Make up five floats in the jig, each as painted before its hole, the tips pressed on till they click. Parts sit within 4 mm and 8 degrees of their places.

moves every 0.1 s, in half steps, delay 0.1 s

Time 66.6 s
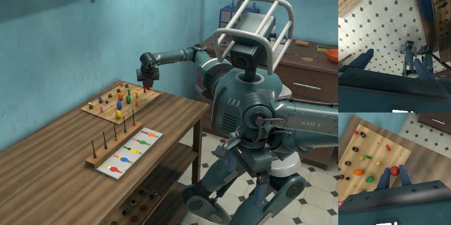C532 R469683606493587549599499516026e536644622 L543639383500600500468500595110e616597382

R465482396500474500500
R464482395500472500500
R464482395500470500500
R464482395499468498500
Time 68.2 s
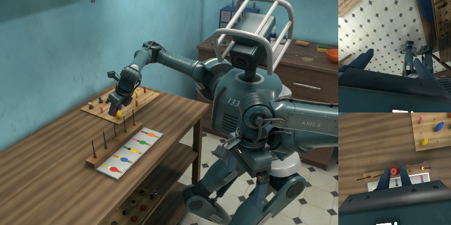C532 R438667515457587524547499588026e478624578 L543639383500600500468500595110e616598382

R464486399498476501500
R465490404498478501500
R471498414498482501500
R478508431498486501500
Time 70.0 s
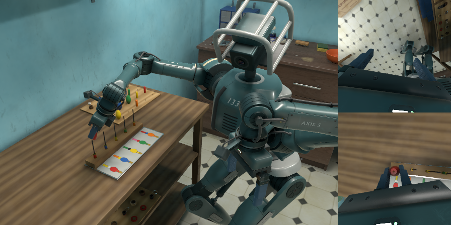C532 R423671484452587511523500597026e470626550 L543639383500600500468500595110e616598382

R493506500
R497510500
R500512500
R500518500
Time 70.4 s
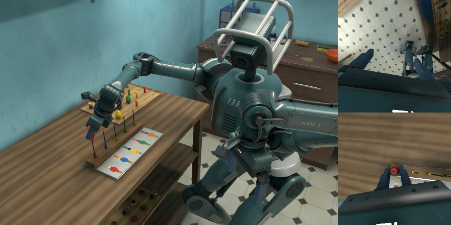C532 R421673484452587511523500597026e470627549 L543639383500600500468500595110e616598382

R498526501
R500538500
R500550500e497518500
R500554500e497520500
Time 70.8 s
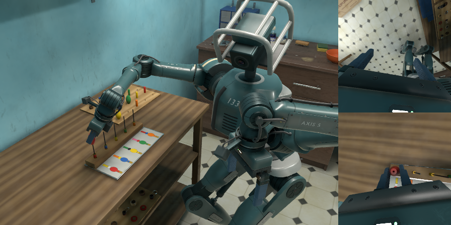C532 R421679484452587511523500597026e469630550 L543639383500600500468500595110e616598382

R500554500e497522500
R500540500
R500524500
hold
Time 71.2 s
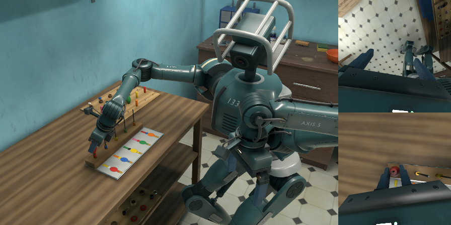C532 R421689484452587511523500597026e469634549 L543639383500600500468500595110e616597382

R500502500
hold
hold
R500500500500498500516
hold
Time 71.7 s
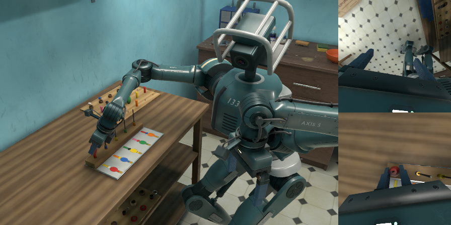C532 R421691484452587511523500597025e469634549 L543639383500600500468500595110e616598382

R500500500500500500500
hold
hold
hold
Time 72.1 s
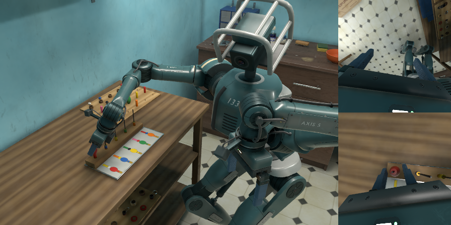C532 R421691484452587511522500597041e469634550 L543639383500600500468500595110e616598382

R509486498
R518470497
R524454499500502500500
R530448503
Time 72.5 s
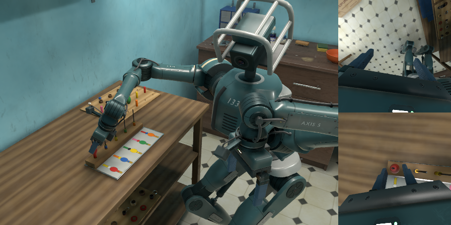C532 R423686484452587511523500597041e469633550 L543639383500600500468500595110e616598382

R529450508500502500500
R529456516500502500500
R524462525500504500500
R521470532
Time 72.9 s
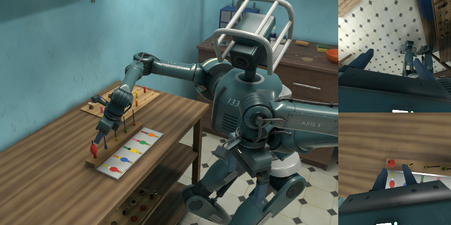C532 R430676486452587512524500597041e470628553 L543639383500600500468500595110e616598382

R517478540500502500500
R513484548500504500500
R512490559
R510498570502504499500
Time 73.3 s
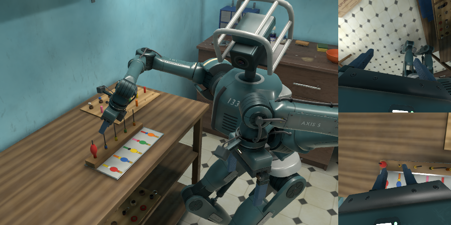C532 R433671495452587513527501596041e472626561 L543639383500600500468500595110e616598382

R506504585502506499500e525502576
R504510599500508500500e532506583
R505512606500508500500e541514592
R505514614502508499500e548518591
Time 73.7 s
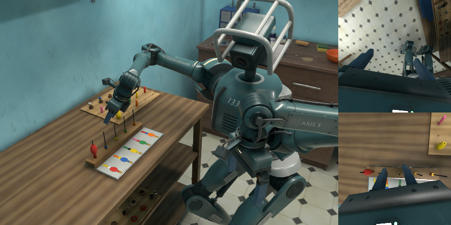C532 R435673515453587515531500595041e477626577 L543639383500600500468500595110e616597382

R504512615502510499500
R504512615500510500500
R505514614500508500500
R505514614502508499500
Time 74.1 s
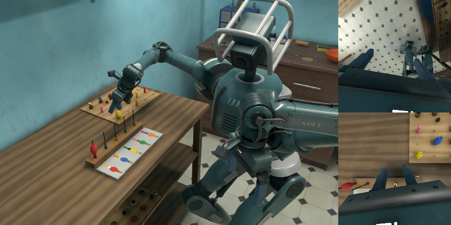C532 R436675539454587518537500593041e488631596 L543639383500600500468500595110e616597382

R504512612502508499500
R504512609500508500500
R504514599500508500500
R503516588
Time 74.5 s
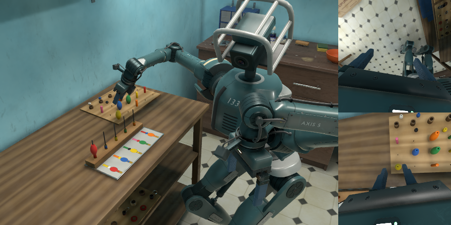C532 R437678563456587521542500591041e504637610 L543639383500600500468500595110e617597382

R502522576501504502500
R504526565501504502500
R503534550502504499500
R500538537
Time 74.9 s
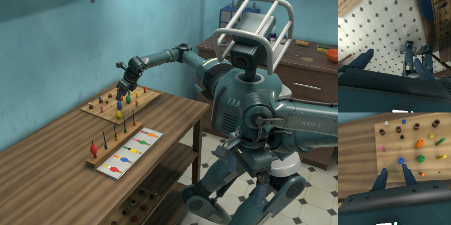C532 R437683578456587522545500589041e516641616 L543639383500600500468500595110e617597382

R501534522500502500500
R502528509
R501514502
hold
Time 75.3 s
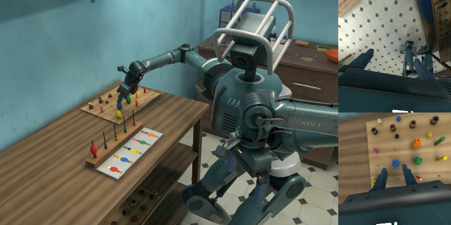C532 R437690583456587523546500589041e519642618 L543639383500600500468500595110e617597382

R500500500
hold
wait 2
R494512505
R486528511
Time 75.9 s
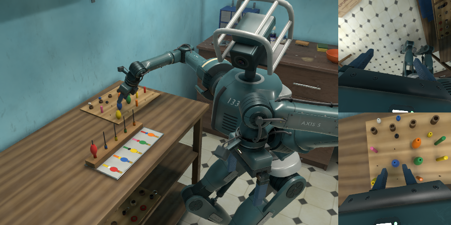C532 R437691583456587523546500589041e519642618 L543639383500600500468500595110e617597382

R478542514
R475546514
R483534510
R492518506
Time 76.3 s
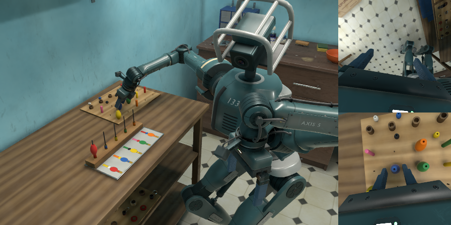C532 R433699586457587523546499589041e517642617 L543639383500600500468500595110e617597382

R497506502
hold
hold
R500500500500500500460
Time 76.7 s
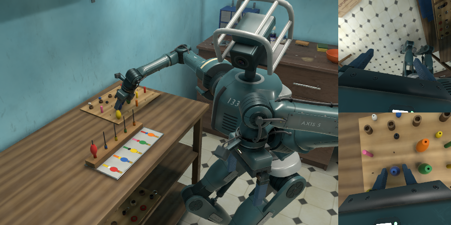C532 R432700586456587523546500589041e517642617 L543639383500600500468500595110e617597382

R500500500500500500460
R500500500500500500464
hold
hold
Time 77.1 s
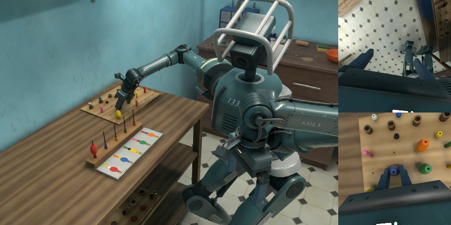C532 R432700586456587523546500589026e517642617 L543639383500600500468500595110e617597382

hold
R500484500
R500466500
R501452494
R500448490500498500500
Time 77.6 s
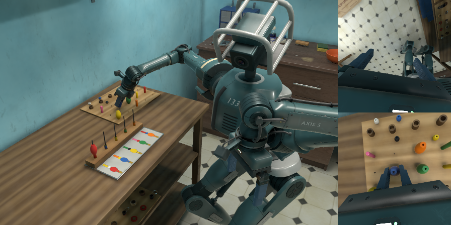C532 R432696586457587523546500589026e517642617 L543639383500600500468500595110e617597382

R501450482
R502454473500498500500
R501458464500496500500
R501464454500496500500
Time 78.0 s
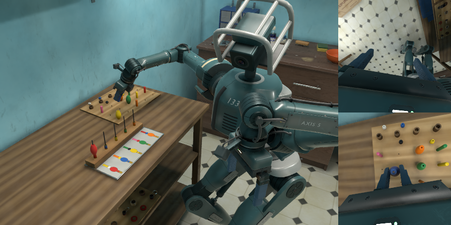C532 R433685581456587522544500590026e516641616 L543639383500600500468500595110e617597382

R501468444500496500500
R502472436500496500500e463482480 Le501500502
R502478426500494500500
R502478416500492500500
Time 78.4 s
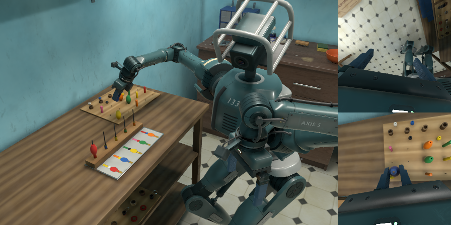C532 R433678569455587521542500591026e509639613 L543639383500600500468500595110e617597382

R504482402500492500500
R502482393500490500500
R504480389500490500500
R504480389500490500500
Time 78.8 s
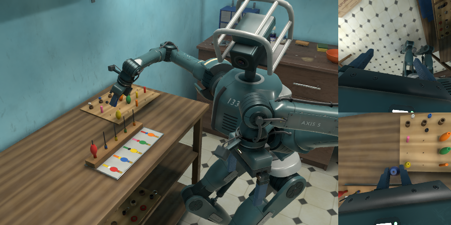C532 R434674544454587518535499594026e493633601 L543639383500600500468500595110e616597382

R503480390500490500500e441468432
R502480389499490498500
R504480389498490501500
R504484392498492501500
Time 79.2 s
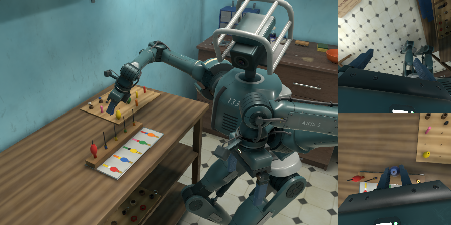C532 R434670524453587515529499596026e484628589 L543639383500600500468500595110e617597382

R503486398500492500500
R503492410500494500500
R502502429500496500500e479490438
R502512446e485496454
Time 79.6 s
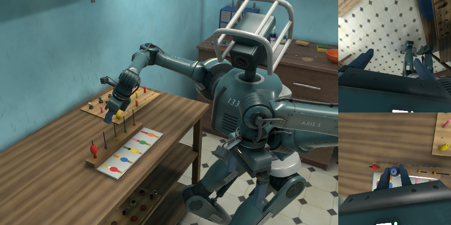C532 R435668501452587513524499597026e474624568 L543639383500600500468500595110e617597382

R500516467498498501500e492500473
R501518484
R499512496
hold
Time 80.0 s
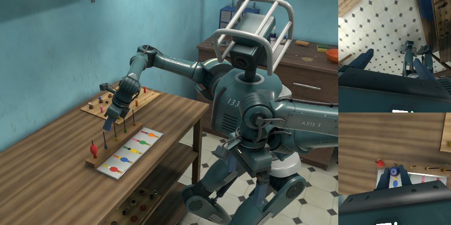C532 R435671497451587512523500597026e473624565 L543639383500600500468500595110e616598382

hold
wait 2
R489500506
R479500508
R474502509
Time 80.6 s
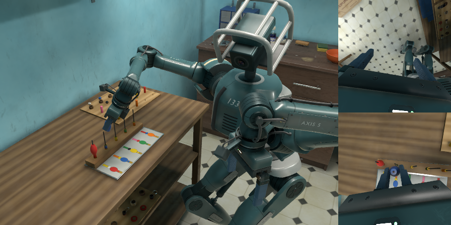C532 R434671497451587512523500597026e473624565 L543639383500600500468500595110e616597382

R478504507
R484506505
R491508502
R497510500
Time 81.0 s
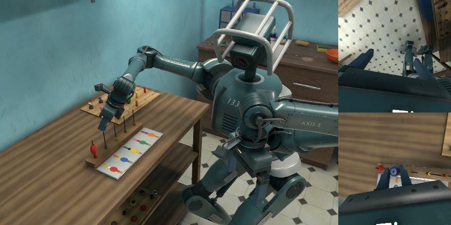C532 R430672498451587512523500597026e473625565 L543639383500600500468500595110e616597382

R500514500
R502518499
R500526500
R500538500
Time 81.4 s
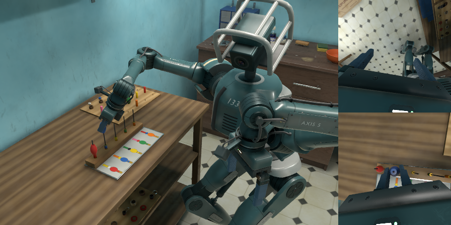C532 R429675498451587512523500597026e473627565 L543639383500600500468500595110e616597382

R500550500
R500554500
R500552500
R500540500
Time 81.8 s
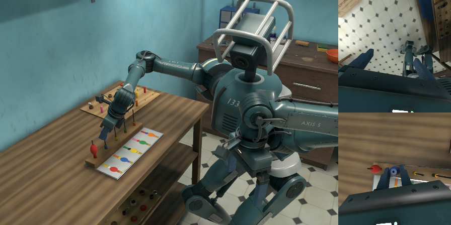C532 R429686498451587512523500597026e472632565 L543639383500600500468500595110e616598382

R500526500
hold
hold
R500500500
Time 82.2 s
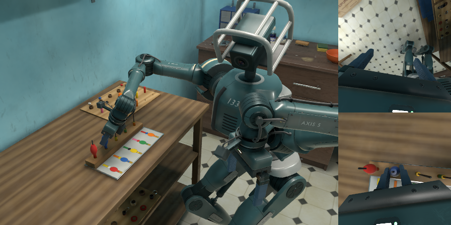C532 R429691498451587512523500597026e471634565 L543639383500600500468500595110e616597382

hold
R500500500502500499516
hold
hold
hold
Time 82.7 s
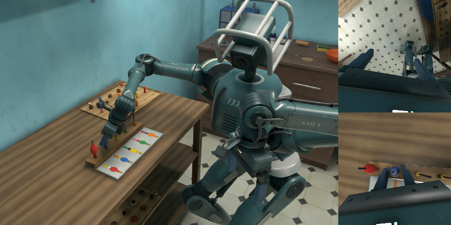C532 R429691498452587512523499597040e471634565 L543639383500600500468500595110e616597382

hold
hold
R509486498
R518470497
R526454498
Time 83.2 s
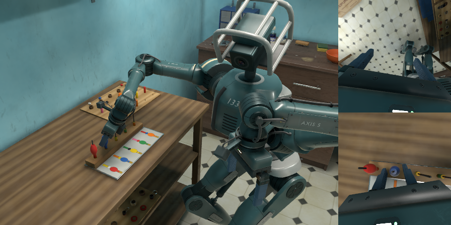C532 R430690498452587512523499597042e471634565 L543639383500600500468500595110e616598382

R528448501500502500500e505470504
R528450507e507470510
R525456514500502500500e509474516
R521464524
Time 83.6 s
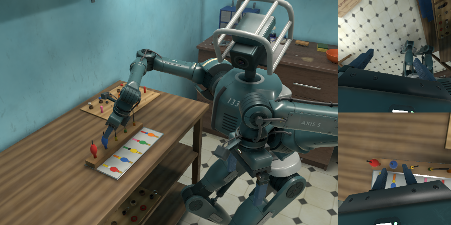C532 R436679498452587512524499597042e472628566 L543639383500600500468500595110e616597382

R518470534500502500500
R514476542499504498500
R512482549
R507490560502504499500
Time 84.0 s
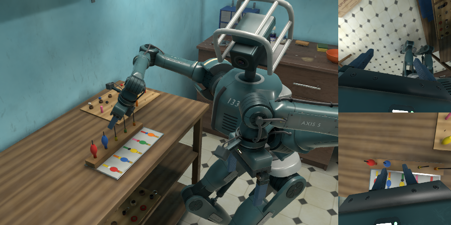C532 R440672505452587513525500597042e475625573 L543639383500600500468500595110e616597382

R503498570502504499500
R498504587500506500500
R496508601500506500500
R496510608500506500500
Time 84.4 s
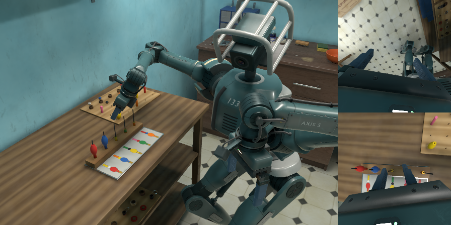C532 R440671520453587514528500596042e482627586 L543639383500600500468500595110e617597382

R498512607500506500500
R498514594502506499500
R498516577502506499500
R496520565
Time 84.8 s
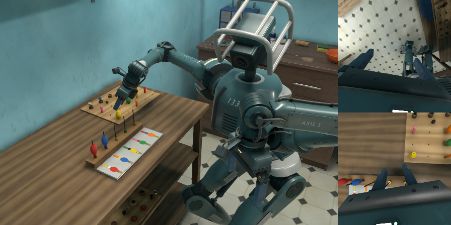C532 R440674543454587516532500595042e495633602 L543639383500600500468500595110e617597382

R497524560501504502500
R498530551
R498538541500502500500
R498544531500502500500
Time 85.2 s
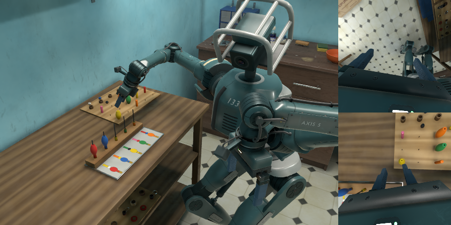C532 R439679555454587518535499594042e503637610 L543639383500600500468500595110e617597382

R500546523500504500500
R500540513
R499530506
R498516501
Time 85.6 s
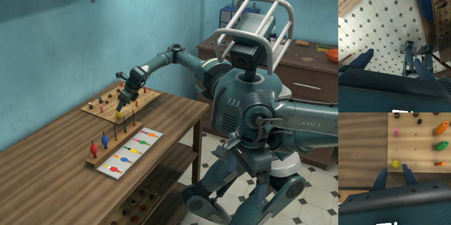C532 R439688561454587519537499593042e507640612 L543639383500600500468500595110e617597382

hold
hold
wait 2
R494512502
R485526506
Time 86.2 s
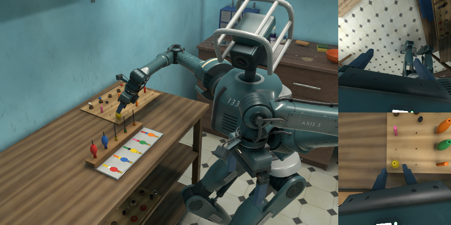C532 R439690561454587519537499593042e507640612 L543639383500600500468500595110e617597382

R478540511
R478544511
R483532508e492496496 Le500500500
R491516504
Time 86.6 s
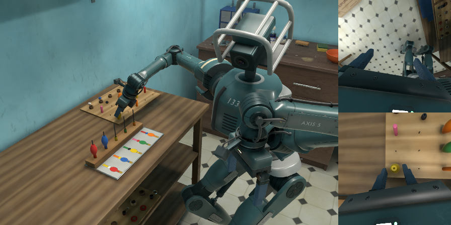C532 R435698563454587519537499593042e506641611 L543639383500600500468500595110e617597382

R496504501
R500504500
hold
R500500500500500500460
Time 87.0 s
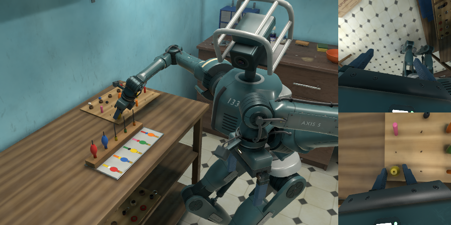C532 R434700563454587519537499593042e505640611 L543639383500600500468500595110e617597382

R500498500500500500460
R500500500500500500460
R500500500
hold
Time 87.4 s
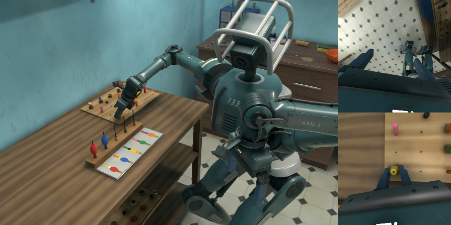C532 R434700563454587519537499593026e505640611 L543639383500600500468500595110e617597382

hold
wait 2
R500484500
R502468499
R502454493500498500500
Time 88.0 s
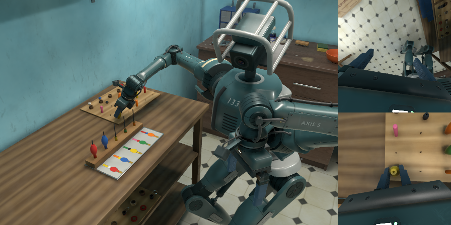C532 R434698563454587519537499593025e505640611 L543639383500600500468500595110e617597382

R502450486
R504450472500498500500
R507454460500496500500
R511454444500496500500
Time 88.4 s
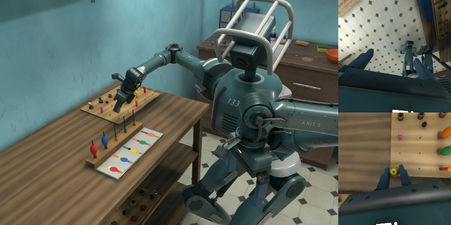C532 R435688559454587518535500594025e504639610 L543639383500600500468500595110e617597382

R514456432500494500500
R516456418500492500500
R518458407500492500500e446470451
R519458398500492500500e442462439
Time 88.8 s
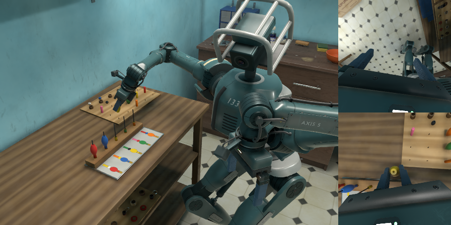C532 R438678543453587515530500595025e496635604 L543639383500600500468500595110e617597382

R520460397500492500500e443462430
R518466401500492500500e448468427
R517472410500492500500e456472431
R514484425
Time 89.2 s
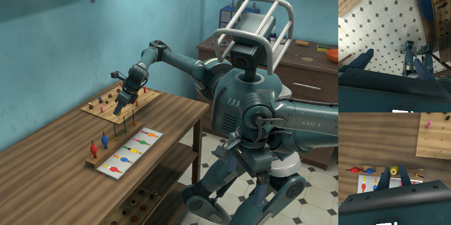C532 R442670522452587513525499597025e484627590 L543639383500600500468500595110e617597382

R510498443499496498500
R505512466
R504516485
hold
